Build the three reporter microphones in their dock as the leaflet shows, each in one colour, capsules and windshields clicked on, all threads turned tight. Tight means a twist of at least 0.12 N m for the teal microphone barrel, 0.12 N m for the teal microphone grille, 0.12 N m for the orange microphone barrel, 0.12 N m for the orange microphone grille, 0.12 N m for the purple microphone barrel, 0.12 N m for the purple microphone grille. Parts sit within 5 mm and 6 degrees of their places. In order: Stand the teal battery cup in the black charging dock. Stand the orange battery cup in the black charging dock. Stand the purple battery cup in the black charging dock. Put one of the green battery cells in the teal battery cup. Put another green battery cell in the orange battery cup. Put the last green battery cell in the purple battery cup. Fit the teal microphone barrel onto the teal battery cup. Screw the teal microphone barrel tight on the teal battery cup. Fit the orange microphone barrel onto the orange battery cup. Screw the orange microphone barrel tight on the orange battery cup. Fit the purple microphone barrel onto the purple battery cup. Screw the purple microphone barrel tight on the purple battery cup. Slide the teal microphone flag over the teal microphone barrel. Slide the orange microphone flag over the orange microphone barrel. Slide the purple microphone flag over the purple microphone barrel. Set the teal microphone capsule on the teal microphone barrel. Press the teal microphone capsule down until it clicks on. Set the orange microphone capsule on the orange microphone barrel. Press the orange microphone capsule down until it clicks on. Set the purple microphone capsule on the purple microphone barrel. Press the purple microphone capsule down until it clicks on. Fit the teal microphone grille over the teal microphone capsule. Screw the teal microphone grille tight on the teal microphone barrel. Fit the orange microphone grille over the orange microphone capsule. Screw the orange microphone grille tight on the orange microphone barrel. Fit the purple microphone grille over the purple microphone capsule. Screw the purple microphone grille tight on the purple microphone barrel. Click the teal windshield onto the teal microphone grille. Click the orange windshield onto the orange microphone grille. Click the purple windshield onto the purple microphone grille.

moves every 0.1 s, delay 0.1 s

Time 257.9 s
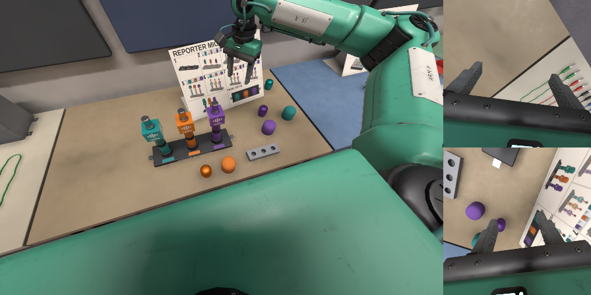C560 R520589377500600500420500560063e608548344 L362572291500600500443500418110e342551208

R538513535500503500500
R537512536501503500500
R536512537501503500500
R535512537501503499500
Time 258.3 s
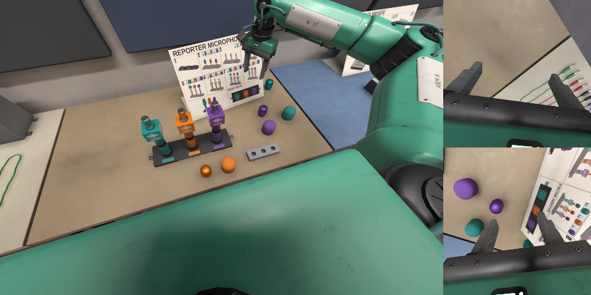C560 R536595393499600499423500564063e614552341 L362572292500600500443500418110e342551208

R535512538501503499500
R534512539501503500500e497503502
R533512539501503500500e493502505
R531512540501503500500e488502507
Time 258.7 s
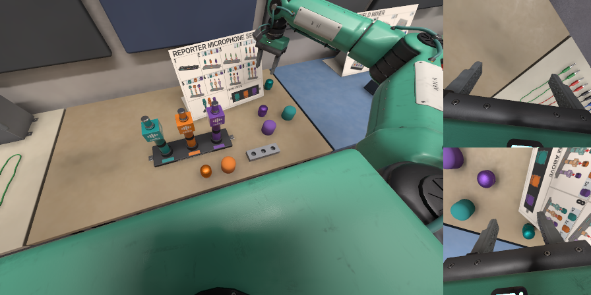C560 R551601411500600500426500567063e613554342 L362573291500600500443500418110e342551207

R530512540501503500500
R527512538
R523511533501502500500
R515509523
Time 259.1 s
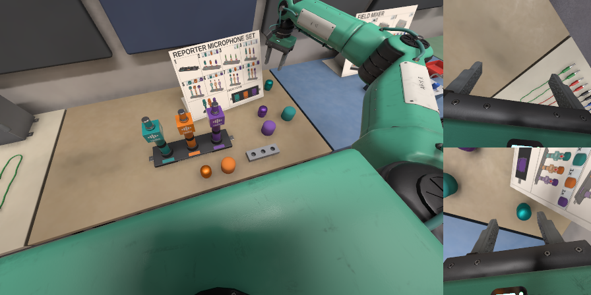C560 R565609429499600499429500571063e606556345 L362573291500600499443500418110e342551207

R508505513501501500500
R504502505
R501500501
hold
